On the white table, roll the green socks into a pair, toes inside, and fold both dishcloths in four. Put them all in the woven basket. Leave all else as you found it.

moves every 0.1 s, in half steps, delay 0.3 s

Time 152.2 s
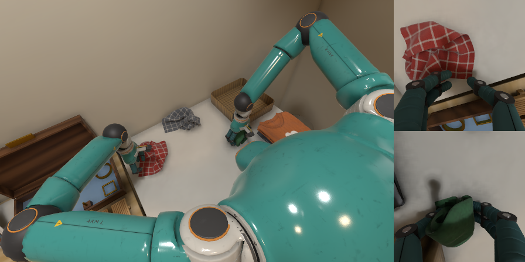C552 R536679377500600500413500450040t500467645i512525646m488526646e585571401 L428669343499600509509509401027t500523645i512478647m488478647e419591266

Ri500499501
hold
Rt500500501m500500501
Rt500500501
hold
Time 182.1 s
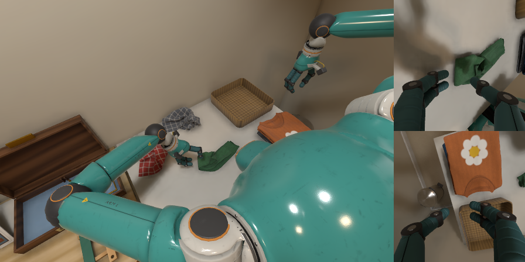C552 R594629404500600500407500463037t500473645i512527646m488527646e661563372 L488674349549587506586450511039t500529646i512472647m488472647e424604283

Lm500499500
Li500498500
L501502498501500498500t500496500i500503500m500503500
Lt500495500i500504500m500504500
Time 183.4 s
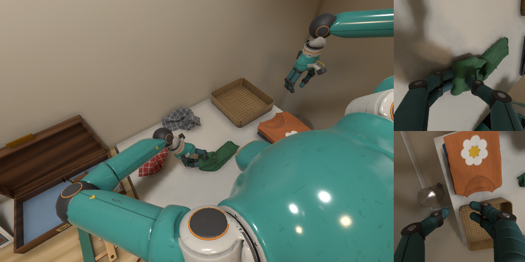C552 R594629404500600500407500463037t500473645i512527646m488527646e661563372 L491678349550587506586450510018t500518646i512483647m488482647e424606284

Lt500495500i500505500m500505500
Lt500495500i500505500m500505500
Lt500495500i500505500m500505500
Lt500494500i500506500m500506500
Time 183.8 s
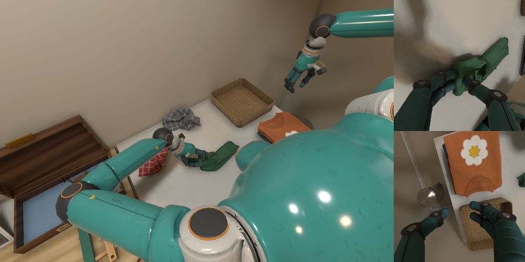C552 R594629404500600500407500463037t500473645i512527646m488527646e661563372 L491678349550587506586450510007t500512646i512488647m488488647e424606284

Lt500493499i500506499m500506499
Lt500497499i500507499m500507499
Li500508498m500508498
Li500509498m500504498
Lt500492497i500505498m500505498
Lt500487495i500507496m500507496
Lt500483493i500510495m500511495
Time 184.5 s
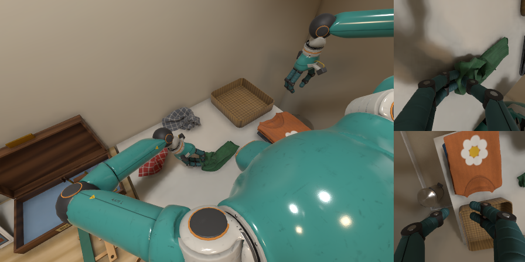C552 R594629404500600500407500463037t500473645i512527646m488527646e661563372 L491678349550587506586450510002t500512647i512493648m488492648e424606284

L502496501499500504500
L508478503495496519500t500484493
L518460506492494537500
L527452508489490550500
L531452512488486557500e549434609
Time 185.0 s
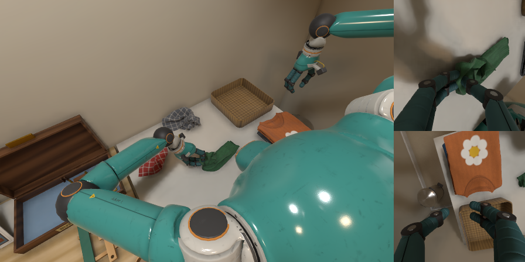C552 R594629404500600500407500463037t500473645i512527646m488527646e661563372 L492676349544590506589456512001t500510647i512492648m488492648e425603287

L535458514487480559500
L540470516486476557500
L544490519482474555500
L545508520479474552500
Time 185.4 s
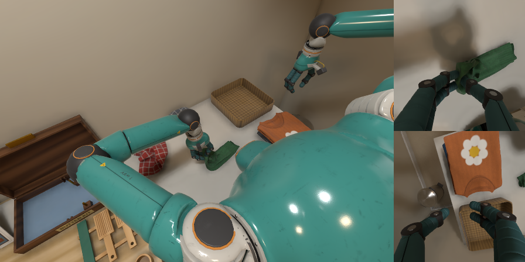C552 R594629404500600500407500463037t500473645i512527646m488527646e661563372 L497666351504600500597496525000t500509647i512492648m488492648e435590309

L545526520476472550500
L545538520476474547500i500512494
L540546516478478541500e635538552
L535546514483482532500e620528535
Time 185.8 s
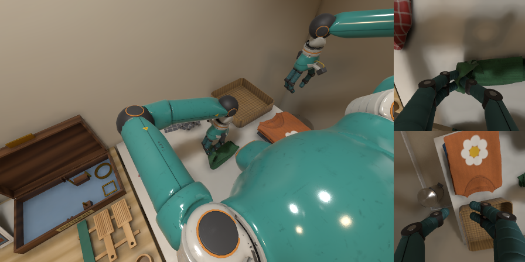C552 R594629404500600500407500463037t500473645i512527646m488527646e661563372 L506667355466592482583538541000t500508646i512492648m488492648e463589333

L518528509492490517500e570514517
L505508504499498504500
hold
hold
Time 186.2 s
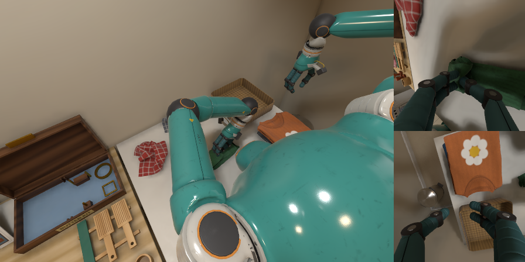C552 R594629404500600500407500463037t500473645i512527646m488527646e661563372 L513675358449579465565562544000t500508646i512492648m488492648e487596341

hold
hold
Lt500490495i500510495m500509496
Lt500501498i500500498m500499498
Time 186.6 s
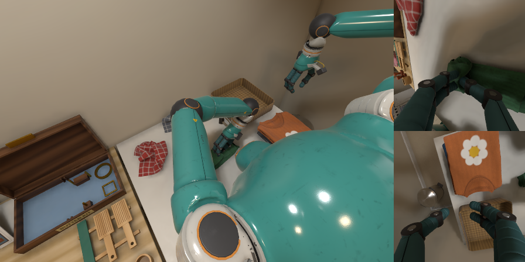C552 R594629404500600500407500463037t500473645i512527646m488527646e661563372 L513675358449579465565561544000t500508646i512492648m488492648e487596341

Lt500513499i500489498m500488499
Lt500517500i500485499m500485499
Lt500517500i500484499m500484500
Lt500509500i500491500m500491500
Lt500503500m500497500
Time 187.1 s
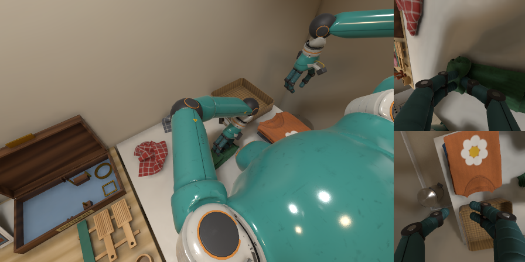C552 R594629404500600500407500463037t500473645i512527646m488527646e661563372 L513675358449579465565561544015t500517645i512485646m488484646e487596341

hold
L508494506
L520484513
L522466514506500492500e503466502
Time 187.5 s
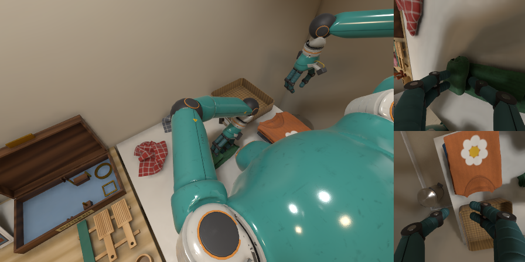C552 R594629404500600500407500463037t500473645i512527646m488527646e661563372 L513675358449579465565561544032t500525645i512476646m488476646e487596341

L511448509517500475500
L496442499525504461500
L479450488525512456500
L468462483523518454500
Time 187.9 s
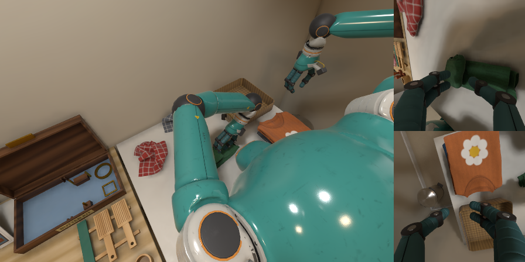C552 R595629404500600500407500463037t500473645i512527646m488527646e661563372 L516668361456585470570553548032t500525646i512476646m488476646e484588340

L460474479523522454500
L456484478524522453500
L452494477523518452500
L447504476521512450500
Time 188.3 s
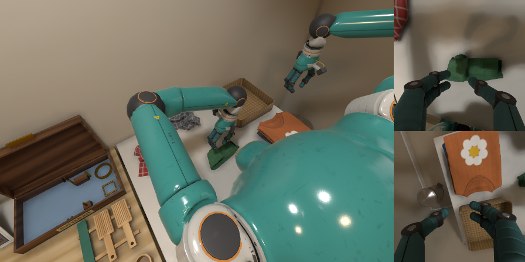C552 R594629404500600500407500463037t500473645i512527646m488527646e661563372 L511659358486599492588516544032t500525646i512476646m488476646e456580328

L447514476522506449500
L449520481520500452500
L454522481515498458500
L467516487509500472500
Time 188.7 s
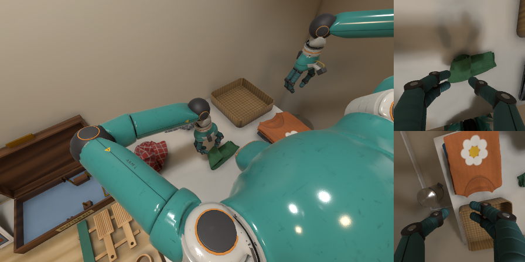C552 R594629404500600500407500463037t500473645i512527646m488527646e661563372 L501660353524597509591475534032t500525646i512476646m488476646e430587302

L485508496504500488500
L497502500
hold
hold
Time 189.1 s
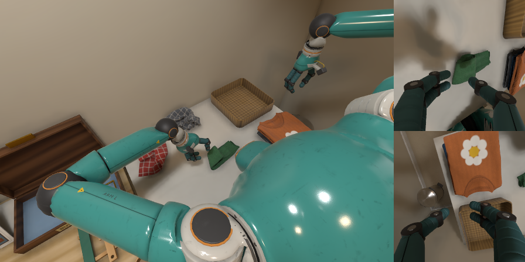C552 R594629404500600500407500463037t500473645i512527646m488527646e661563372 L494663351544588517583453531032t500525646i512476646m488476646e423593284

L514522495500514497500t500505500i500495500m500495500
L526546493502526494500
L531554496502520494500e511536524
L533550500501510498500
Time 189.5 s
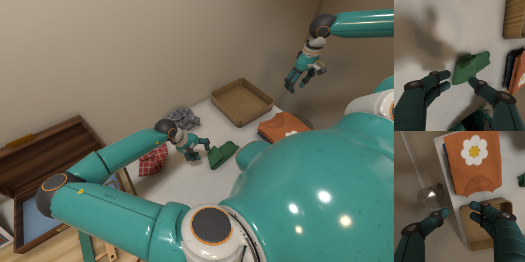C552 R594629404500600500407500463037t500473645i512527646m488527646e661563372 L495665350545588515584452528033t500526646i512475646m488475646e423595285

L530540503500504500500
L526530503
L514518501
hold
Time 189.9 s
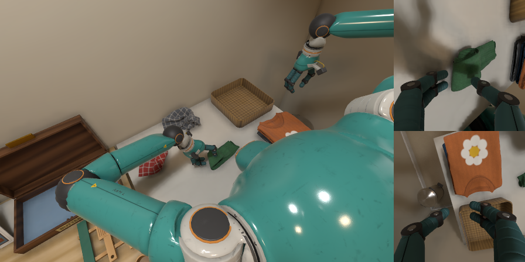C552 R594629404500600500407500463037t500473645i512527646m488527646e661563372 L502675350549587510585450518042t500530646i512471646m488471646e426602291

Li500499501
Li500498501m500498501
Lt500496500i500502501m500503501
Lt500495500i500504501m500504501
Lt500495500
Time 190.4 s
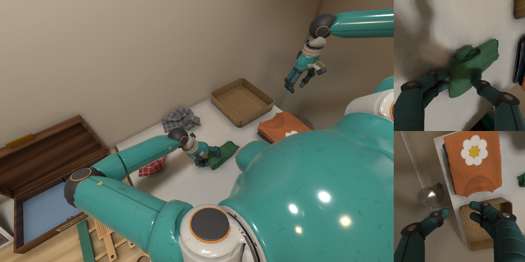C552 R594629404500600500407500463037t500473645i512527646m488527646e661563372 L504677350549587511585450519041t500530646i512473646m488472646e427604292

Lt500495500i500504500m500505500
Lt500495500i500505500m500505500
Lt500495500i500505500m500505500
Lt500495500i500505500m500505500
Lt500495500i500505500m500505500
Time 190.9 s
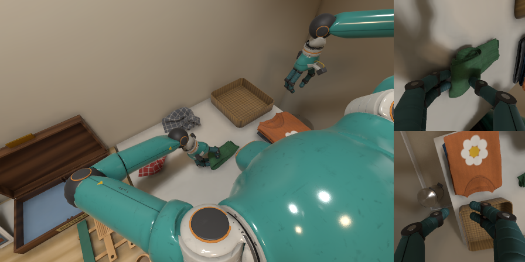C552 R594629404500600500407500463037t500473645i512527646m488527646e661563372 L504678350549587510585450519030t500524646i512477647m488477647e427604292

Lt500495500i500505500m500505500
Lt500495500i500505500m500505500
Lt500495500i500505500m500505500
Lt500494500i500505500m500506500
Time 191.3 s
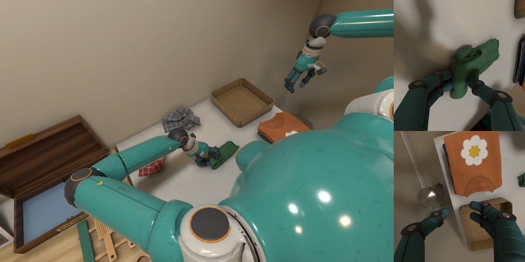C552 R594629404500600500407500463037t500473645i512527646m488527646e661563372 L504678350549587511585450519019t500519646i512483647m488483647e427604292

Lt500494500i500506500m500506500
Lt500494500i500506500m500506500
Lt500493499i500507499m500507499
Lt500497499i500508499m500507499
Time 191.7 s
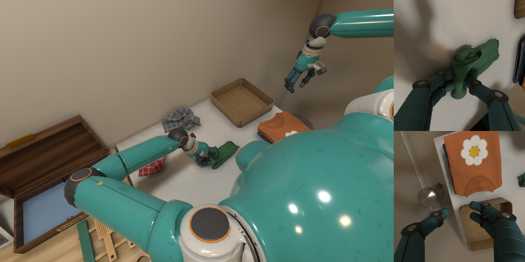C552 R594629404500600500407500463037t500473645i512527646m488527646e661563372 L504678350549587511585450519010t500514646i512487647m488488647e427604292

Li500508499m500508499
Li500504498m500508498
Lm500509498
Lt500490496i500507497m500506497
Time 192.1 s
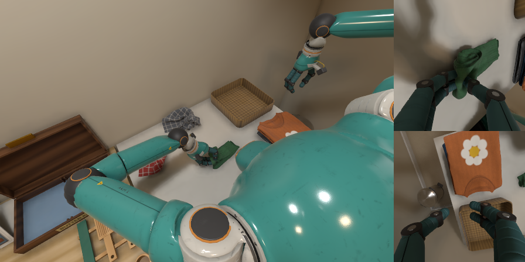C552 R594629404500600500407500463037t500473645i512527646m488527646e661563372 L504678350549587511585450519006t500514647i512491648m488491648e427604292

Lt500486494i500511496m500509495
Lt500483493i500513495m500511494
L502496501500500503500
L508478503495498519500m500511495
L514460508490494535500
L517452514487490549500
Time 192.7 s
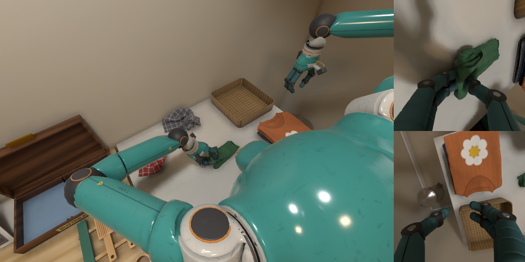C552 R594629404500600500407500463037t500473645i512527646m488527646e661563372 L504678350549587511585450519005t500514647i512492648m488493648e427603292

L520454516482486555500
L526458518481482556500
L528468522481480554500
L531488525478476551500e623468599
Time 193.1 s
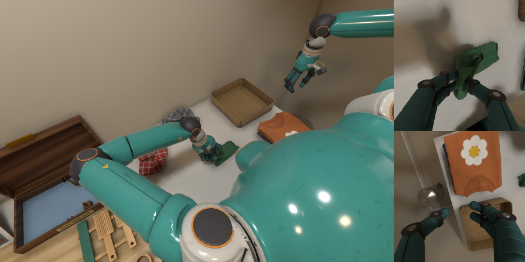C552 R594629404500600500407500463037t500473645i512527646m488527646e661563372 L506669352521598506594478527004t500513647i512491648m488493648e437591311

L535508527476474550500
L533526529475474549500
L532540527474474546500
L529546525478478538500
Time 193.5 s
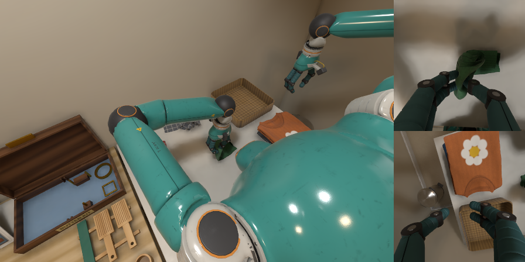C552 R594629404500600500407500463037t500473645i512527646m488527646e661563372 L512664357481598490588521543004t500513646i512491648m488492648e463585333

L522546520483484528500
L514528511490490515500
hold
L499502502
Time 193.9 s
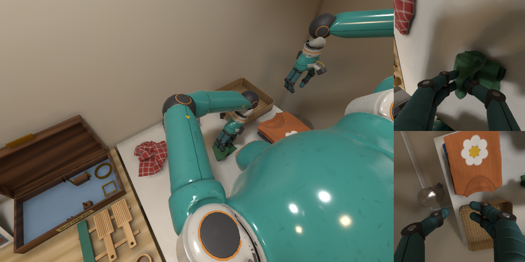C552 R594629404500600500407500463037t500473645i512527646m488527646e661563372 L518673362456584467567555550003t500512646i512491648m488492648e490596341

hold
hold
hold
hold
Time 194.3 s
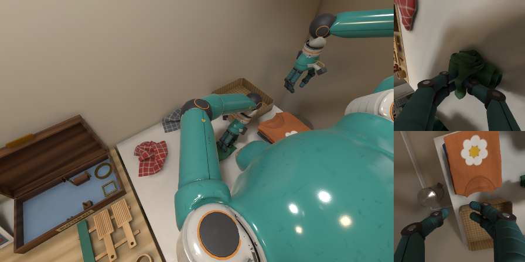C552 R594629404500600500407500463037t500473645i512527646m488527646e661563372 L519675363454581463563559550003t500512646i512491648m488492648e493597341

Rt500495500i500504500m500504500 Lm500511495
Lt500492496i500507496m500505496
Ri500504500 Lt500502498i500496498m500495498
Lt500509499i500489499m500488499
Lt500511500i500488499m500487500
Lt500510500i500489499m500488500
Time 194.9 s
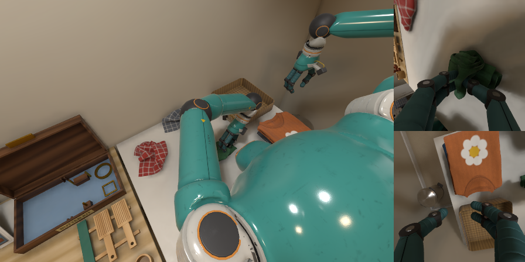C552 R594629404500600500407500463044t500468646i512530646m488530647e661563372 L519675363454581464563559550005t500512646i512490648m488491647e493597341

Lt500505500i500495500m500495500
Lt500501500i500499500m500499500
L502496501i500500501
L508478506502500497500t500496499i500503499m500504499
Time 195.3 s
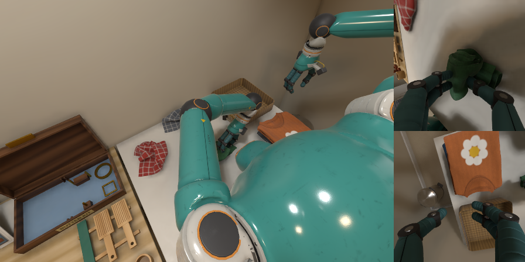C552 R594629404500600500407500463045t500468645i512531646m488531647e661563372 L519675363454581464563559550028t500523645i512478646m488478647e493597341

L513456510507500491500t500492498i500506498m500506498
L500438503517500478500t500492498m500507498
L483428492527502465500t500502501i500499501m500498501
L460428476532506456500
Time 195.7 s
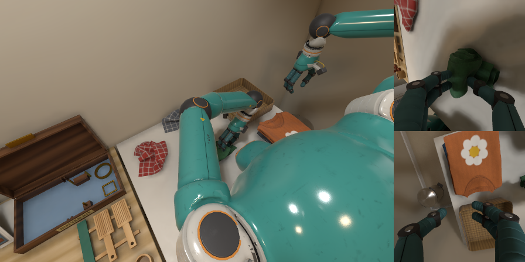C552 R594629404500600500407500463045t500468645i512531646m488531647e661563372 L521670364456583466565555552023t500520645i512480646m488481646e491593341

L443436466531512453500
L427448460526520457500
L413458462520530465500
R480504490500498500500 L402470466511544476500
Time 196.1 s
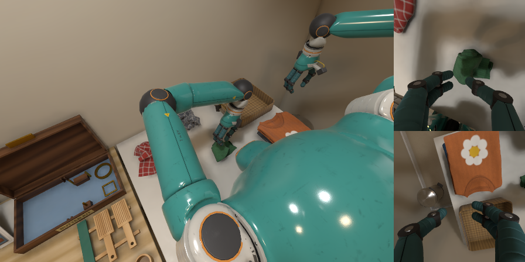C552 R594629404500600500407500463046t500468645i512531646m488531647e661563372 L514655360483598489580521556024t500521645i512480647m488480647e461580331

R450512473500496500500 L397482473503556490500
R428518462500496500500 L393488477500560500500
R421518456500494500500 L389492479499562502500
R416518452500494500500e424458545 L391494481500564500500
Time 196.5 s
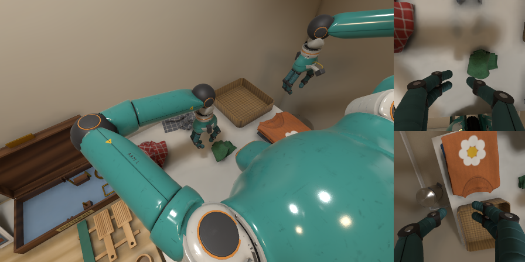C552 R589630401500600500408500461046t500468645i512531646m488531647e657561374 L493648353500600501596499528025t500522645i512479647m488479647e435577307

R413520449500494500500 L392496482500564500500
R410520450499494502500 L400506482499566502500e476496433
R411522451499492502500 L408516484500566503500e482498442
R411522451500492503500 L419526487503566502500
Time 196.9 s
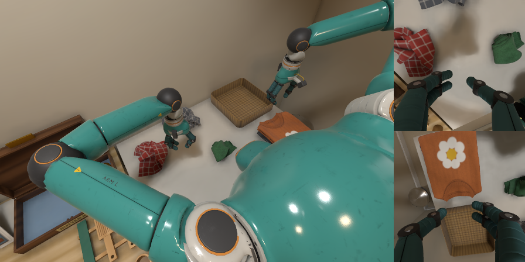C552 R571635391501600500410501457046t500468645i512531646m488531647e640553385 L469647349500600500598500481025t500522645i512479647m488479647e425577289

R413522449499494502500 L426538488505568504500
R410518450499494502500e387486518 L429544490506568505500
R411520451499494502500e384490508 L435548489505568504500
R413522449500494503500e386500502 L436548491505568504500
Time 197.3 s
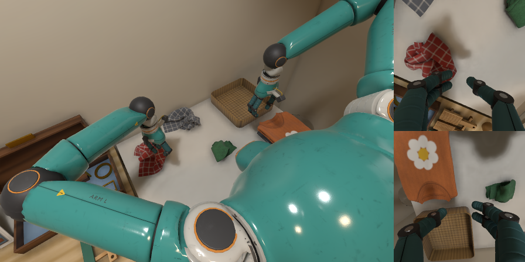C552 R551639380501600500412501453046t500468645i512531646m488531647e616548393 L450652346499600502576502435025t500522645i512479647m488479647e422579277

R415526449499494502500e390510498 L439548490505566504500
R416532452505494494500e367514482 L443542491505562504500
R417542453513496480500e342518462 L449538493505552504500
R423550452520498468500e324532439 L464528494503534502500
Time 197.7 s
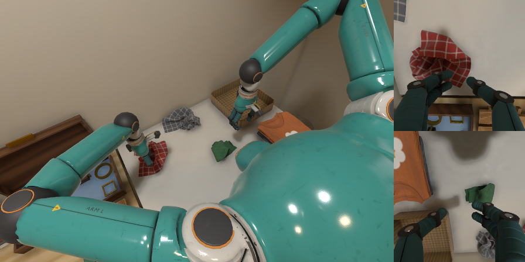C552 R532644369501600500414501449046t500468645i512531646m488531647e590548394 L436663344499600506535506407025t500522645i512479647m488479647e420583271

R427556453526498460500e325550416 L484512498502514501500
R436556458526498460500e346566408
R444552461522500466500e381570409
R464538472514500478500e427556438
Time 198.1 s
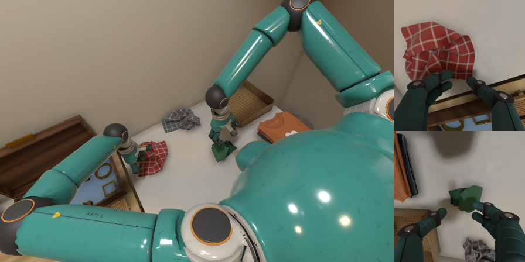C552 R515655360524596514419528449046t500468645i512531646m488531647e553555381 L428669343499600509509509401025t500522645i512479647m488479647e420585268

R484514488e473522473 L500498500
hold
hold
R502502501t500499500i500501500m500501500
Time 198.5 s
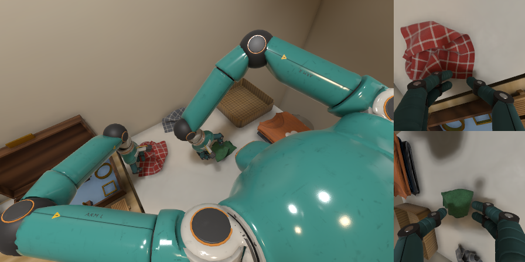C552 R507663354541588525425548453046t500468645i512531646m488531647e535566368 L428669343499600509509509401025t500522645i512479647m488479647e420585268

R507512511498508503500t500491500i500509500m500509500
R514522521497516508500t500485500i500515500m500515500
R519526525495518509500i500514500
R518530522495516509500
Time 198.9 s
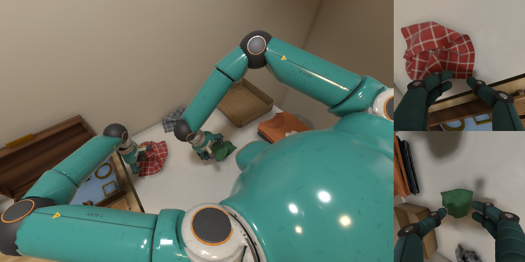C552 R508663355540589523424546455049t500466646i512532646m488532647e536567369 L428668343499600509509509401025t500522645i512479647m488479647e420585268

R515532517495510509500
R514532511497504508500
R512530507498500506500
R511528506498500503500e503508505
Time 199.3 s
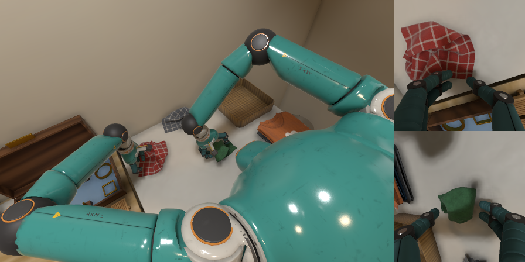C552 R511670359536592516416539462075t500453646i512546647m488545647e541569376 L428669343499600509509509401025t500522645i512479647m488479647e420585268

R505516504499500502500e500504500
hold
hold
hold
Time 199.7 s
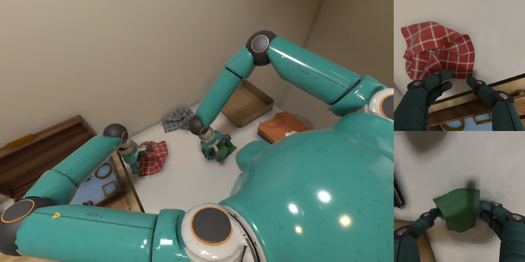C552 R513676361533593515415536462075t500453645i512546646m488546647e542571378 L428668343499600509509509401025t500522645i512479647m488479647e420585268

Rt500504500i500496500m500496500
Rt500505500i500495500m500495500
R502500501t500505500i500495500m500495500
Rt500505500i500495500m500495500
Rt500505500i500495500m500495500
Rt500505500i500495500m500495500
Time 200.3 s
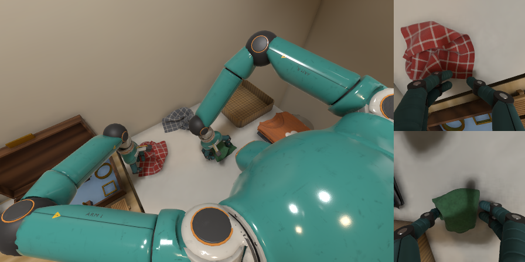C552 R513676361533593515415536462069t500456646i512543646m488542647e542571378 L428669343499600509509509401025t500522645i512479647m488479647e420585268

Rt500505500i500495500m500495500
Rt500505500i500495500m500495500
Rt500505500i500495500m500495500
Rt500505500i500495500m500495500
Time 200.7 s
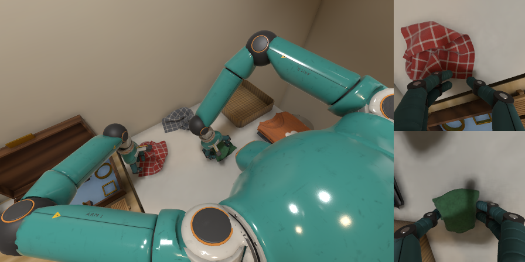C552 R513676361533593515415536462058t500462646i512538646m488537647e542571378 L428669343499600509509509401025t500522645i512479647m488479647e420585268

Rt500505500i500495500m500495500
Rt500505500i500495500m500495500
Rt500505500i500495500m500495500
Rt500505500i500495500m500495500
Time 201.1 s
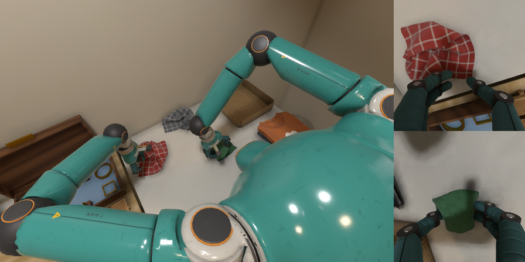C552 R513676361533593515415536462047t500467646i512532647m488532647e542571378 L428669343499600509509509401025t500522645i512479647m488479647e420585268

Rt500505500i500495500m500495500
Rt500505500i500495500m500495500
Rt500505500i500495500m500495500
Rt500505500i500495500m500495500
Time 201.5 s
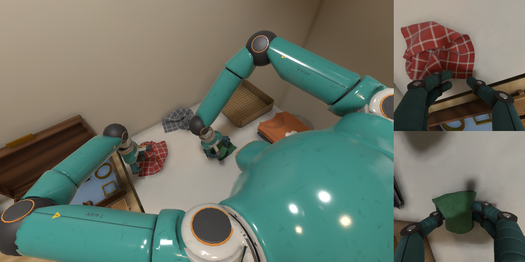C552 R513676361533593515415536462036t500473646i512527647m488527647e542571378 L428669343499600509509509401025t500522645i512479647m488479647e420585268

Rt500505500i500495500m500495500
Rt500505500i500495500m500495500
Rt500505500i500495500m500495500
Rt500505500i500495500m500494500
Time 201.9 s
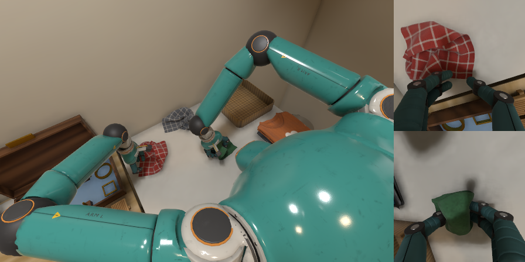C552 R513676361533593515415536462026t500478646i512522647m488522647e542571378 L428669343499600509509509401025t500522645i512479647m488479647e420585268

Rt500506500i500495500m500494500
Rt500506500i500495500m500494500
Rt500506500i500494500m500493500
Rt500507499i500494499m500493499
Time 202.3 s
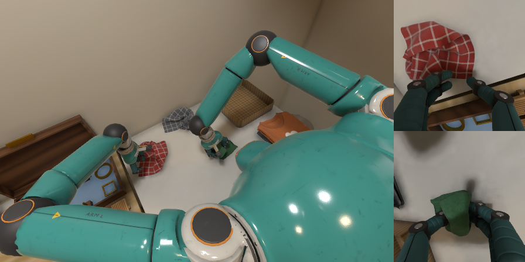C552 R513676361533593515415536462016t500483646i512517647m488517647e542571378 L428669343499600509509509401025t500522645i512479647m488479647e420585268

Rt500507499i500494500m500492499
Rt500503499i500493500m500491499
Ri500493499m500496498
Ri500491498
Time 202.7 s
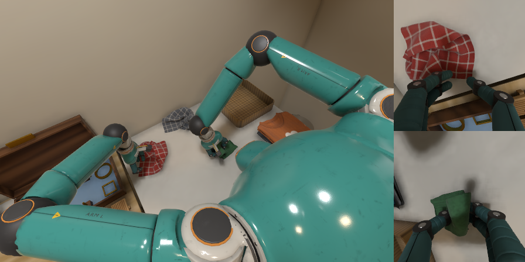C552 R513676361533593515415536462008t500487647i512512647m488513648e542571378 L428669343499600509509509401025t500522645i512479647m488479647e420585268

Ri500491498
hold
Rt500506497i500496498m500496498
Rt500511496i500493497m500492498
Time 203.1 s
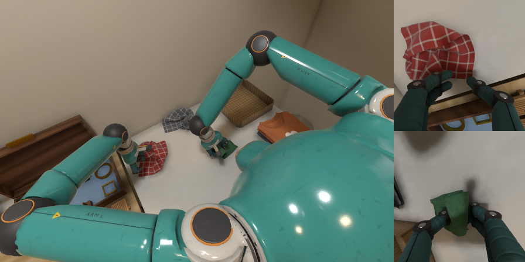C552 R513676361533593515415536462008t500485647i512509648m488513648e542571378 L428669343499600509509509401025t500522645i512479647m488479647e420585268

Rt500515494i500490495m500489496
Rt500516494i500489495m500488496
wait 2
R501502498
R503502500
hold
R502502501
hold
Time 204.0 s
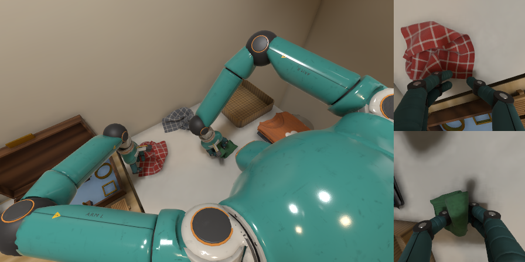C552 R514676361533593515415536462006t500487647i512508648m488512648e542571378 L428669343499600509509509401025t500522645i512479647m488479647e420585268

R502502501
hold
R502502501
R503502500
